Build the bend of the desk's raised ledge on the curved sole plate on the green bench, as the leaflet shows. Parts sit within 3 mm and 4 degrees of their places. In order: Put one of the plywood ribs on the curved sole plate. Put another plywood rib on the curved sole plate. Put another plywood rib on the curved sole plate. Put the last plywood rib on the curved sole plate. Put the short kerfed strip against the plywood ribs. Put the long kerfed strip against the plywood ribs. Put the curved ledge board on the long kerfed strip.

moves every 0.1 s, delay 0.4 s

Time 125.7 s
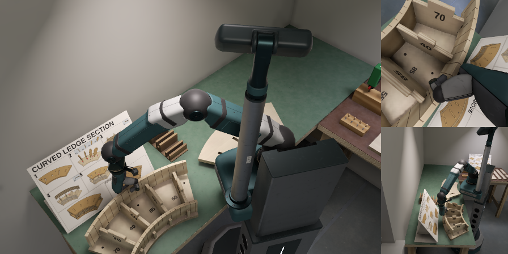C548 R443811451553577536439564453000t544545578i520535576m506536572e502700452

R500506500
R500506500
R500506500
R499499500
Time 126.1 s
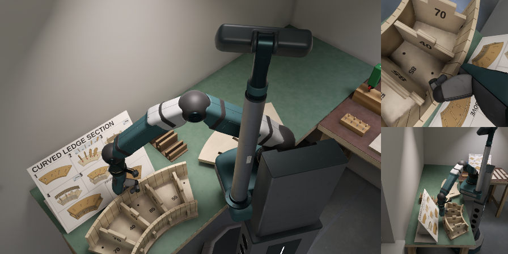C548 R444814451553577536439564453000t544545578i520535576m506536572e502701452

hold
hold
hold
hold
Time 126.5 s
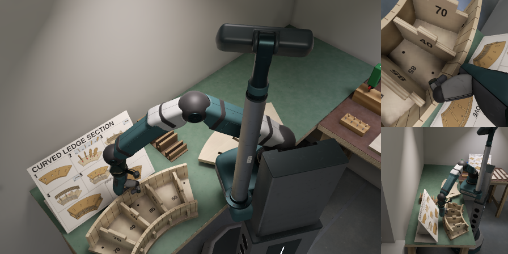C548 R444815451552578536439563453000t544544578i519535576m506536572e501702452

hold
R499495500
R499491500
R499487500
R500487500
R500487500
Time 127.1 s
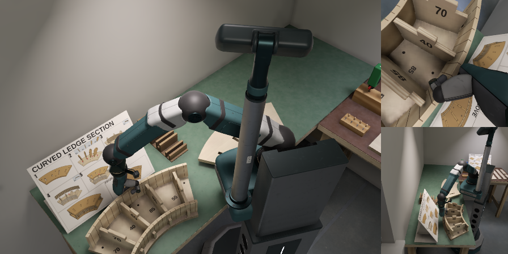C548 R444815451552577536439563453000t544545578i519535576m506536572e502701452

R501488500
R500491500
R500494500
R500496500
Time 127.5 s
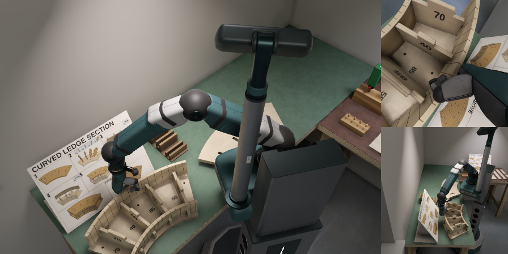C548 R443810451553577536439564453000t544545578i520535576m506536572e503699452

hold
hold
hold
R500498501
